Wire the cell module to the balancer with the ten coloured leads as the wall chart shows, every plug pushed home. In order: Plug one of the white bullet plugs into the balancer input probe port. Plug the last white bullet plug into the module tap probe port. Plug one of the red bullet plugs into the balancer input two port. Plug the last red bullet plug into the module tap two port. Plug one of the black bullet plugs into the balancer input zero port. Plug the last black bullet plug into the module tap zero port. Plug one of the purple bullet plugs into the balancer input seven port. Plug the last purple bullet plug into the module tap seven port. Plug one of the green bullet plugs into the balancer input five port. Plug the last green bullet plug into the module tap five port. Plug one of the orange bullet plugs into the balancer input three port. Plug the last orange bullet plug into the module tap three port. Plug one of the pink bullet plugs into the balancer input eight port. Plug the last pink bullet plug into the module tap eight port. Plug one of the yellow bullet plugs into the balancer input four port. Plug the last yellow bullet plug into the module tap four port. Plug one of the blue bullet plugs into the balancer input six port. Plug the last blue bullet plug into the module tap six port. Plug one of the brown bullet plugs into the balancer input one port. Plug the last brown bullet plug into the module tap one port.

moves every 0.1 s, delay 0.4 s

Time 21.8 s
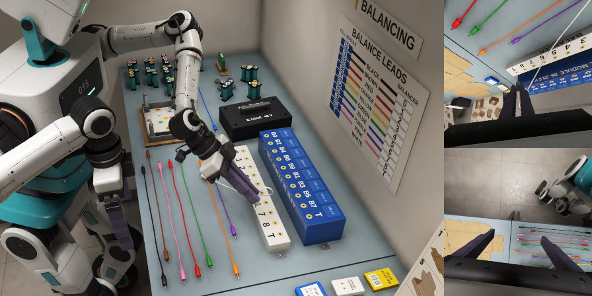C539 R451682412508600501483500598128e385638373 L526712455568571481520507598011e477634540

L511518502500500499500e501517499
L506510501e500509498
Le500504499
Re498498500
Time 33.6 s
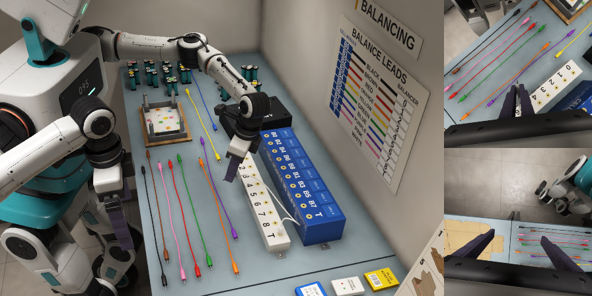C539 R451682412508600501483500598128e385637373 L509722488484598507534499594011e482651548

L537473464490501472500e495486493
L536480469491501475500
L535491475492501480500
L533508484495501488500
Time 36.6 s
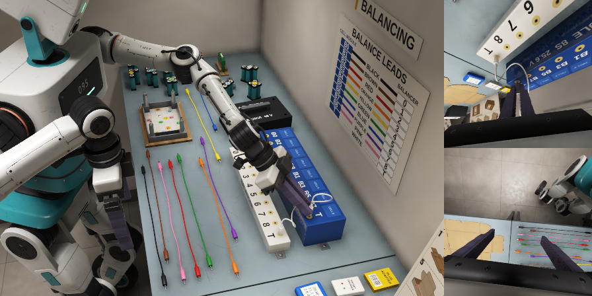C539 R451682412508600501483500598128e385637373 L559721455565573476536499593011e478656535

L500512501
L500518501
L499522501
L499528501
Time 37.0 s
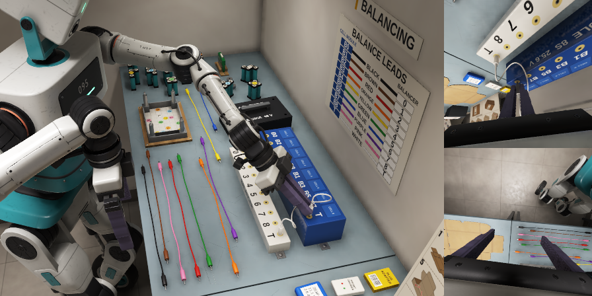C539 R451682412508600501483500598128e385637373 L559721455565573476536499593011e478656535

hold
L499519501
L499510501
L500502500
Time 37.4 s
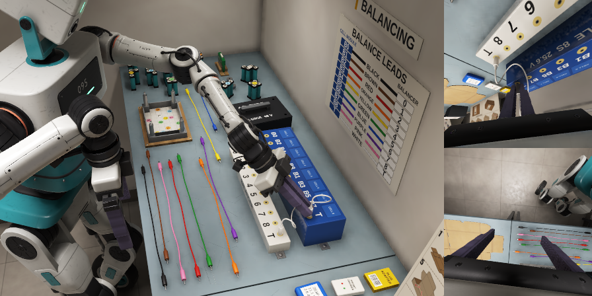C539 R450682412509600501483500598128e385637373 L559722455566571476536499593011e478658535

L500500500
hold
hold
hold
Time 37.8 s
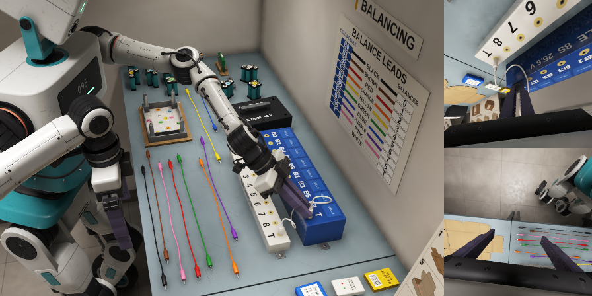C539 R451682412509600501483500598128e384637373 L559723455566571476536499593011e478658535

hold
L500499500500500500514
hold
hold
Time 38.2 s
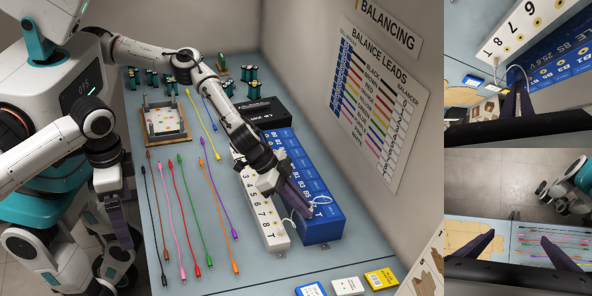C539 R451682412508600501483500598128e385637373 L559723455564573476536499593011e478658534

hold
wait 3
L499501500
L497499501
L494494503
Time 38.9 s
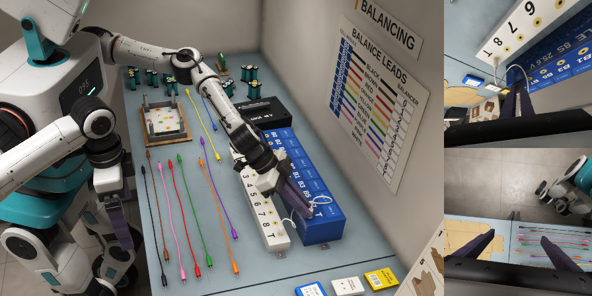C539 R451682412508600501483500598128e385637373 L559723455564573476536499593011e478658534

L489485505e504482512
L484476506
L482469506
L482464506
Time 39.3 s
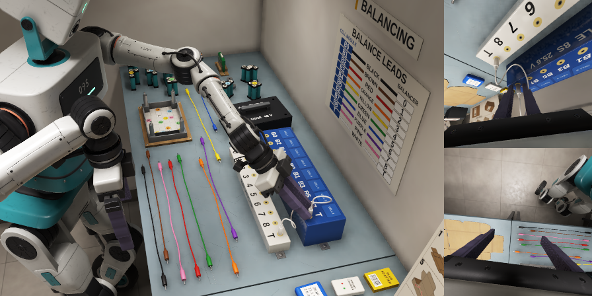C539 R451682412508600501483500598128e385637373 L558722455564573476536499593025e478658535

L480466508501501502500
L477471512502503505500
L472483518504506509500e500480525
L465497526506509514500
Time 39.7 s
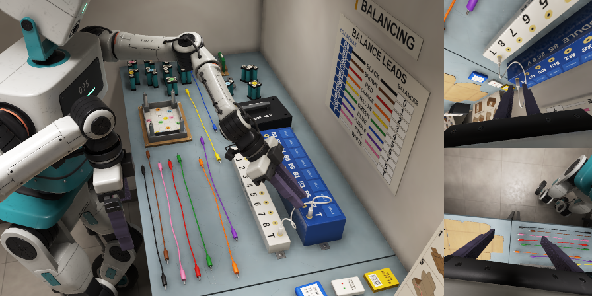C539 R451682412508600501483500598128e385637373 L552713458565573476536499593025e480649542

L459508532509512518500
L456514536511514521500
L455516537513515521500e501501521
L454516537514515520500e500500515
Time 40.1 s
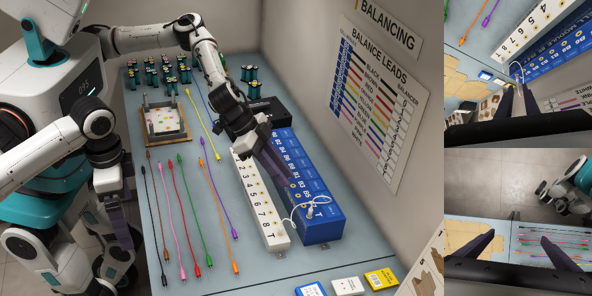C539 R451682412508600501483500598128e385637373 L542700463558578476540498591025e481639551

L454516537515515520503
L454517537516515519500
L454517537517515518500
L454516537518514517500e501503495
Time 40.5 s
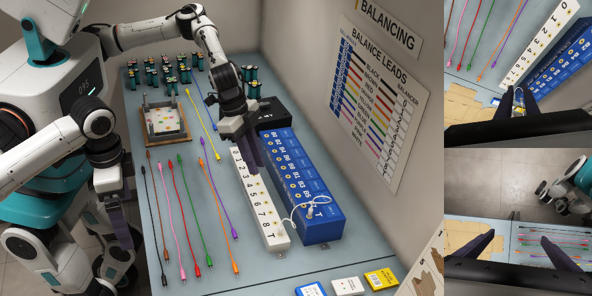C539 R451682412508600501483500598128e385637373 L523705479530594481558498581025e482638564

L454516537519514516500
L454516537520515515500
L454517537521515514500
L454516537522514512500e502509484
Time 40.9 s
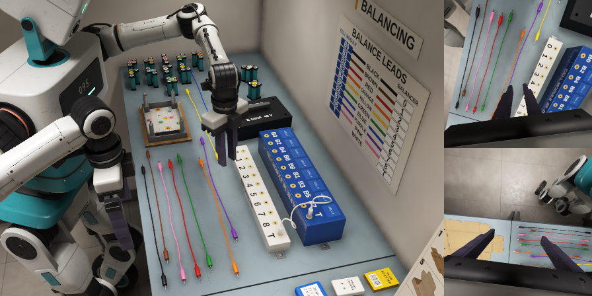C539 R451682412508600501483500598128e385637373 L503712496501600501576499566028e482640567

L455516536522514510503e500502480
L456517535521514509500e499501476
L463518530518511508500e499507476
L473521522513508505500e500515480
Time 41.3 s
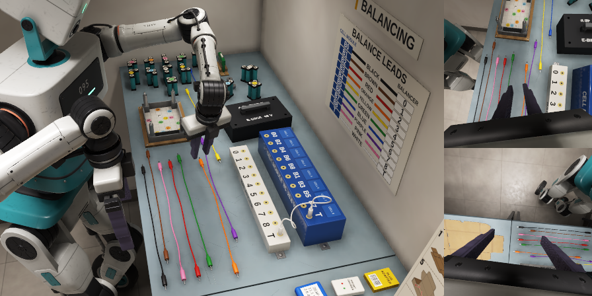C539 R451682412508600501483500598128e385637373 L483719512484593532588499547028e483643564

L484521513508505503500
L493517505
L499511501
L500505500500500500500
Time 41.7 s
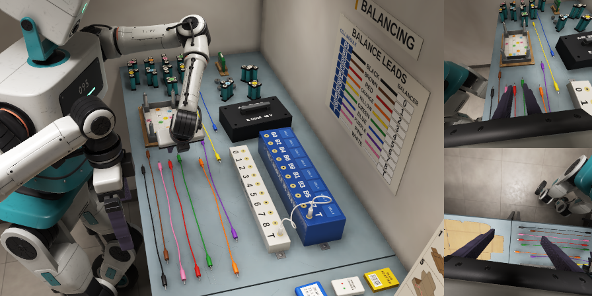C539 R451682412508600501483500598128e385637373 L465726528483576562596499528030e482645554

hold
hold
hold
hold
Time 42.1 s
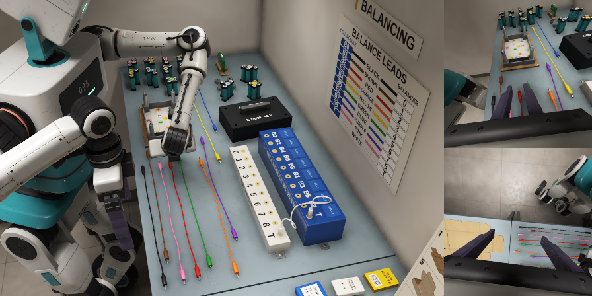C539 R451682412508600501483500598128e385637373 L460734531484571569597500523031e483650550

L501507499
L501515499
L500521499
L500523498
L500518498
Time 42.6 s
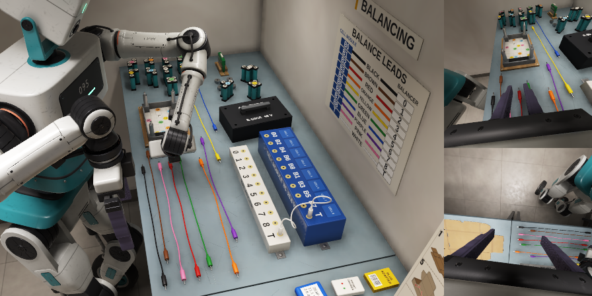C539 R451682412508600501483500598128e385637373 L460734531484571569597500523031e483651550

L500510500
L500504500
hold
hold
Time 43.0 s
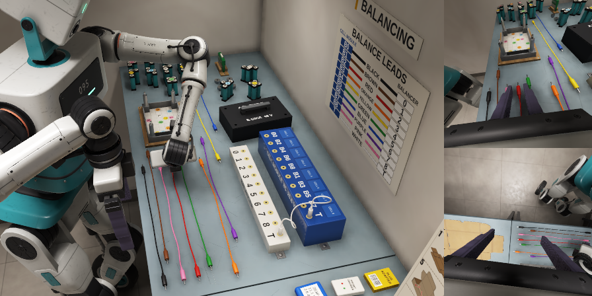C539 R451682412508600501483500598128e385637373 L460743531484571569597500523031e482656548

L500500500500500500470
hold
hold
hold
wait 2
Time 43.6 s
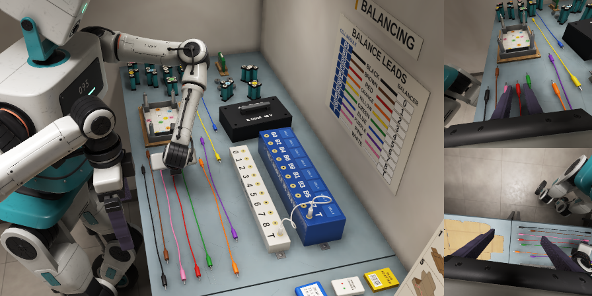C539 R451682412508600501483500598128e385637373 L461745531484571569597500523031e482658547

L500498500
L500490500
L500482500
L500478500e500483503
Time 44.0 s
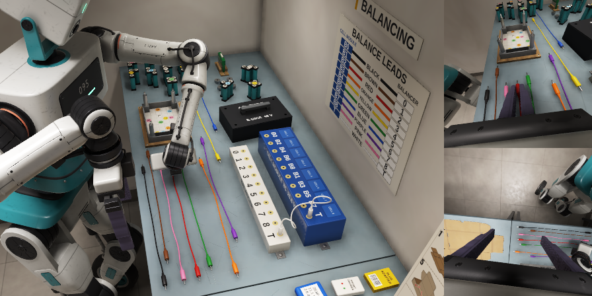C539 R451682412508600501483500598128e385637373 L461745531484571569597500523011e482658547

L500479500
L499487500
hold
hold
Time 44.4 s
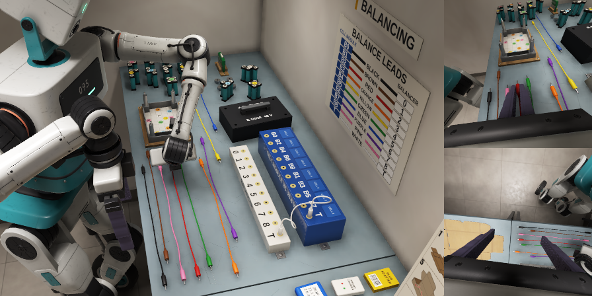C539 R451682412508600501483500598128e385637373 L460740531484571569597500523011e483656549

hold
L497494503497495500500
L493487506494489499500
L487477511491481496500
L482469514488474494500
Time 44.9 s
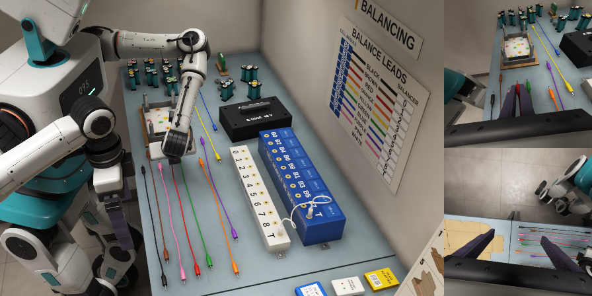C539 R451682412508600501483500598128e385638373 L460735531484571569597500523011e482651549

L482466514487471492500
L486467513487469491500e478473572
L498473508488468489500
L511480501490468488500
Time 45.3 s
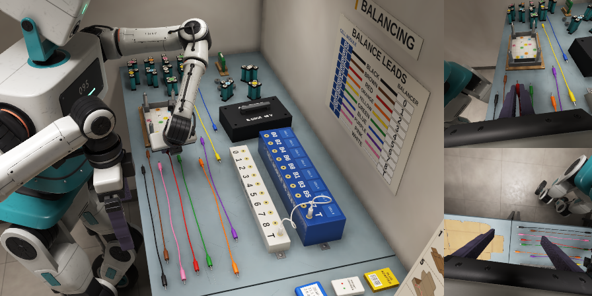C539 R451682412508600501483500598128e385638373 L457729533475577559592499539011e483646561

L525489494492468488500
L537495489494468487500
L544499486496468486500
L547500485498468485500e496492502
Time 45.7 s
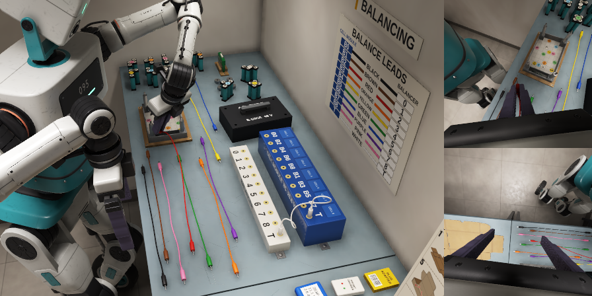C539 R451682412508600502483500598128e385638373 L452715539468591527564500577011e475635593

L548501485499472482500e500488493
L549501484501476479500e504487486
L548500484502482476500e507485477
L548500484505489472500
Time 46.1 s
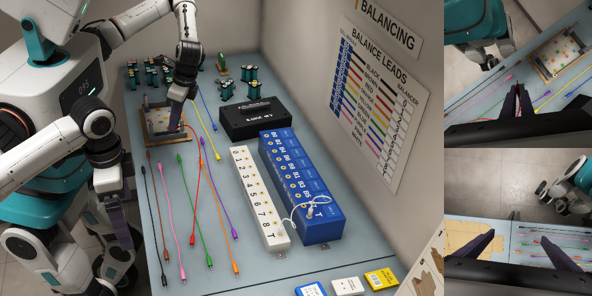C539 R451682412508600501483500598128e385638373 L467712534479598504520501598011e468634605

L548501485507494468500
L547502485508498467500
L543505487508500469500
L539511489506501474500e511502456
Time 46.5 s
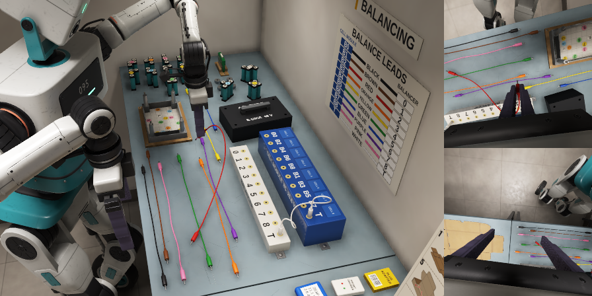C539 R451682412508600501483500598128e385637373 L489712527509600501482500598011e470628598

L533518493504501481500e512515467
L527524497503501487500e514529482
L520528500502501493500e513534494
L513528502e510534502
